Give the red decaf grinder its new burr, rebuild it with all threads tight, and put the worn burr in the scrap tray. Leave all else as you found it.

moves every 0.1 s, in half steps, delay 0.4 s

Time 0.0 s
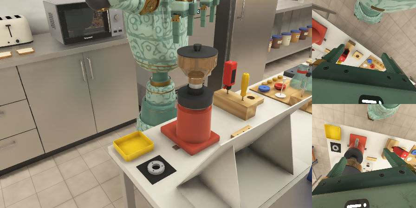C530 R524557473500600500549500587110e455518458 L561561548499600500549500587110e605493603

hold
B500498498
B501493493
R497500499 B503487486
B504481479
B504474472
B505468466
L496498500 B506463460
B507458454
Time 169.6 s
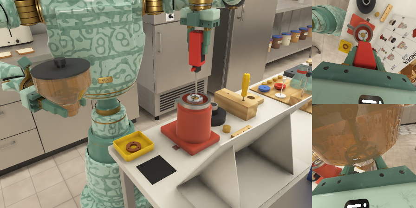C530 R449574379586518453452500412052e336537419 L533562439500600500576500435043e572525496

L498516501
L499514503
L501514502
hold
hold
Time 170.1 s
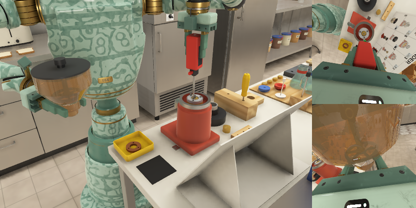C530 R449574379586518453452500412052e336537419 L531565438500600500576500435043e572526494

L501514502
hold
hold
hold
L501514502
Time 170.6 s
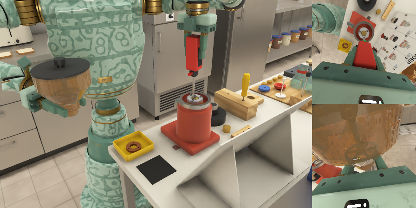C530 R449574379586518453452500412052e336537419 L531565438500600499576500435043e572527494

L501514502
L501514502
L501516502
hold
hold
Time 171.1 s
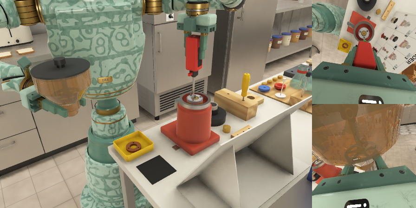C530 R449574379586518453452500412052e336537419 L531565438500600499576499435043e572527494

hold
L501516502
hold
L501516502
hold
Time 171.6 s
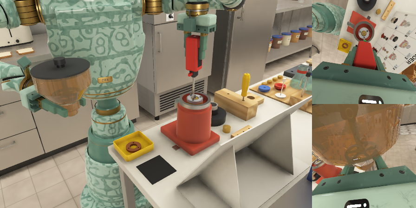C530 R449574379586518453452500412052e336537419 L531566438500600499576499435043e572527495

L501516502
L501518502
hold
hold
hold
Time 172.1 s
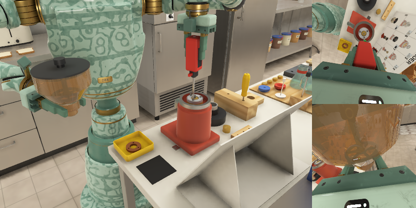C530 R449574379586518453452500412052e336537419 L531566438500600499576499435043e572527495

L500518500
hold
L501516502
hold
hold
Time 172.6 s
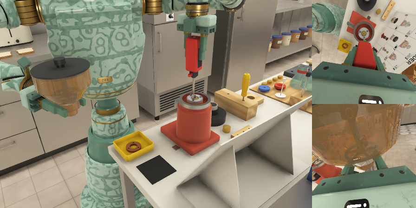C530 R449574379586518453452500412052e336537419 L531566438500600499576499435043e572527495

hold
hold
hold
hold
L501506502503500501500
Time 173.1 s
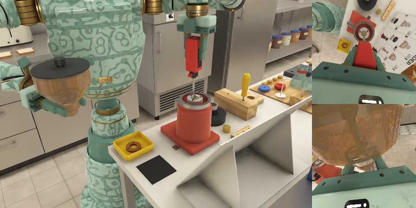C530 R449574379586518453452500412052e336537419 L531566438500600499577499436043e572527495

L501496502503496501500
L501486502
L499476507502504499500
L496474528499508498500
L494482544500506500500
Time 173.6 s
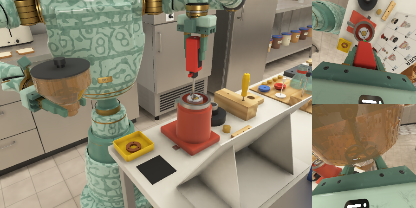C530 R449574379586518453452500412052e336537419 L531566438500600499578499437043e572527495

L496490543
L498498531
L499504518
L498506505
L498510501
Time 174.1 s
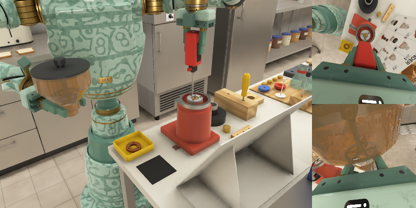C530 R449574379586518453452500412052e336537419 L531562443500600500576500435043e573525498

L499514503
L501516502
L500518500
hold
L500518500
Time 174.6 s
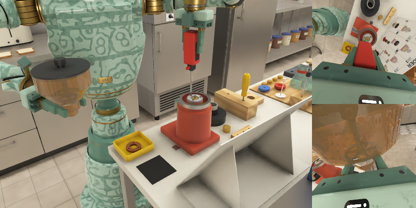C530 R449574379586518453452500412052e336537419 L530564447500600500576501435043e574525501

hold
hold
hold
L503518503
hold
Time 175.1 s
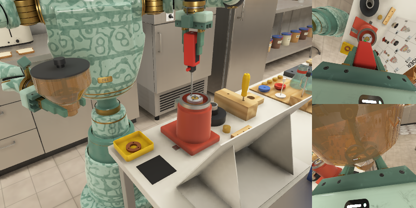C530 R449574379586518453452500412052e336537419 L530565446501600499576499435043e574526501

hold
L500518504
hold
L503518501
L500518500
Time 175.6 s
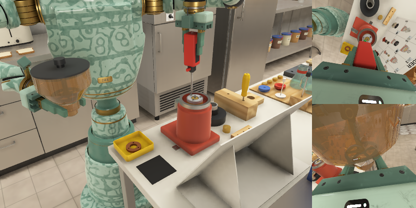C530 R449574379586518453452500412052e336537419 L530565446501600499576499435042e574526501

hold
hold
L503518501
hold
L500518504
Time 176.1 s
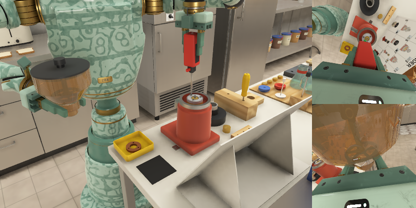C530 R449574379586518453452500412052e336537419 L530565446500600498576499435042e574526502

hold
L503518501
L500518500
hold
hold
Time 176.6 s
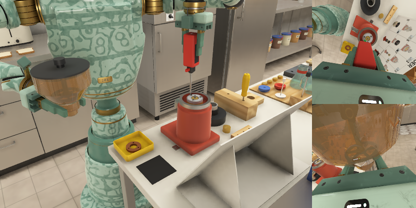C530 R449574379586518453452500412052e336537419 L530565447499600499576500435042e574526502

L503518501
hold
L501518502
hold
hold
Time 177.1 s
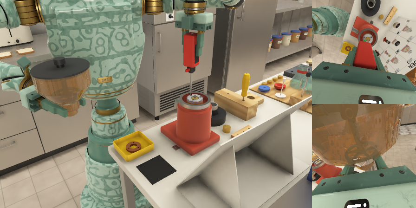C530 R449574379586518453452500412052e336537419 L530565447500600500576500435042e574526502

hold
hold
hold
hold
hold
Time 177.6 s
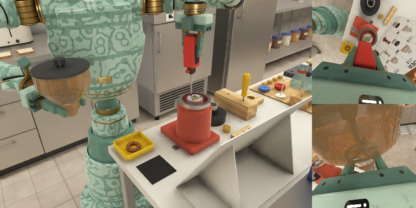C530 R449574379586518453452500412052e336537419 L530566447500600499576499435042e574527502

hold
hold
hold
L501514502
L501516502
